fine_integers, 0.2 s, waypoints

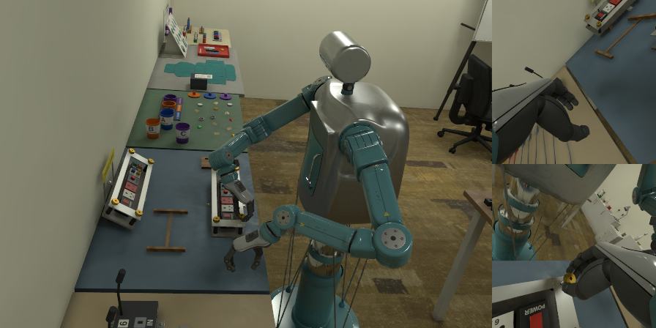R 365 64 90, 0 0 -100, -71 71 0, 18, tips 15 30 124, 24 63 125, 6 63 125. L 381 359 122, 0 0 -100, -100 0 0, 46, tips 15 -16 124, 21 -77 126, 4 -78 125. Base. Camera 526 1341 1023, -11 -87 -49, -99 7 9
36456,6414,9028,11974,-28978,37,1782,1526,2978,12422,2389,6254,12512,642,6264,12523,38073,35905,12207,-22175,22195,13,4646,1538,-1605,12408,2144,-7737,12579,420,-7765,12542,0,0,0

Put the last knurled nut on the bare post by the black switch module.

36442,6452,8721,11977,-29000,42,297,1633,4122,12138,2286,5672,12331,628,5769,12332,38062,35900,12185,-22176,22199,7,4667,1550,-1620,12413,2147,-7719,12578,425,-7744,12536,5,-5,1
